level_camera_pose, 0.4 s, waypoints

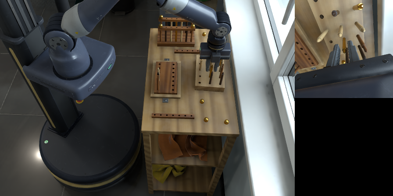R 227 906 819, 0 100 0, 100 0 -6, 22. Base. Camera 992, -3 80 60, 100 4 0
R557727455500600500600500494022 B500500500

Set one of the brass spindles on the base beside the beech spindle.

R557730455500600500600500494022
